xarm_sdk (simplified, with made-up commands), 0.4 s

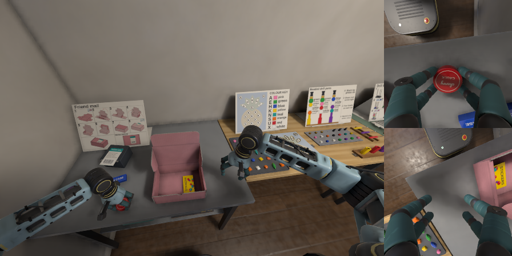R 416 -238 913, 0 9 -100, 38 92 9, 58, tips 19 -37 131, 19 37 131, -19 37 131, -19 -37 131. L 398 273 797, 0 0 -100, 14 99 0, 36, tips 19 26 130, 19 -27 131, -19 -27 131, -19 26 131. Base. Camera 136 -13 1445, 75 -11 -65, -15 -99 0
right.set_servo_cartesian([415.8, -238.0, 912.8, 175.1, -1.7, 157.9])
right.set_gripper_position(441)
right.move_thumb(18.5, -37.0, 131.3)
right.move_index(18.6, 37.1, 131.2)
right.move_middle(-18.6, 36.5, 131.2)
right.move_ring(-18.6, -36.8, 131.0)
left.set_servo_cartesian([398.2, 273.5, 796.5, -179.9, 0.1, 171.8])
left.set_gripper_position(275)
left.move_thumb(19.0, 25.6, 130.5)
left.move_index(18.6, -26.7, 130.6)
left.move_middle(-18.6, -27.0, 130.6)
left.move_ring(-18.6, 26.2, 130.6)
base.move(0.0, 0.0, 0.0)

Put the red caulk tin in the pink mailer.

right.set_servo_cartesian([416.1, -237.5, 912.9, 175.1, -1.8, 157.9])
right.set_gripper_position(442)
right.move_thumb(18.5, -36.3, 131.3)
right.move_index(18.6, 37.5, 131.0)
right.move_middle(-18.6, 37.4, 130.5)
right.move_ring(-18.6, -36.6, 131.0)
left.set_servo_cartesian([398.1, 273.1, 817.4, -179.9, 0.0, 171.8])
left.set_gripper_position(161)
left.move_thumb(18.9, 17.1, 128.3)
left.move_index(18.6, -12.0, 126.8)
left.move_middle(-18.6, -11.9, 126.6)
left.move_ring(-18.6, 12.1, 126.6)
